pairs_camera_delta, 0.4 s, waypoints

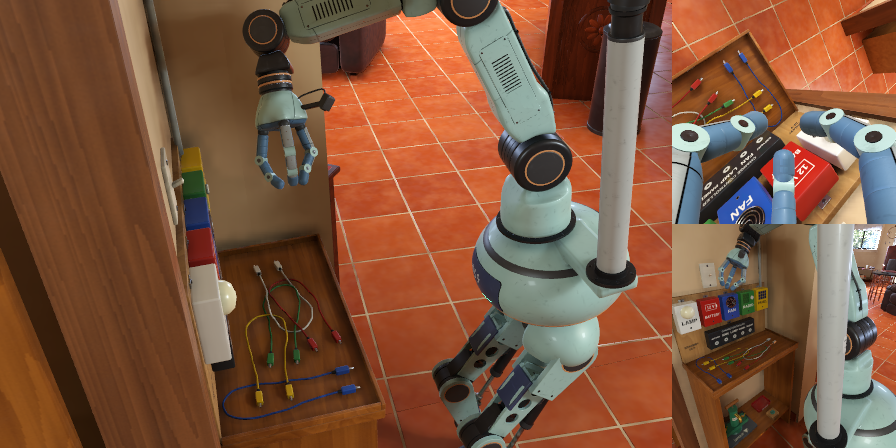R -78 -79 1132, 17 99 2, -76 14 -63, 30, tips 0 -23 147, 20 11 147, -20 11 147. Base. Camera 966, -5 -83 -55

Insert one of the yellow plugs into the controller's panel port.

position x=+5 y=+86 z=+57 rotation rx=+0.0 ry=+0.0 rz=+0.0 grip=+1 thumb thumb_x=+0 thumb_y=+1 thumb_z=-1 index index_x=+0 index_y=+0 index_z=+0 middle middle_x=+0 middle_y=+0 middle_z=+0 | base forward=+0 left=+0 turn_left=+0.0
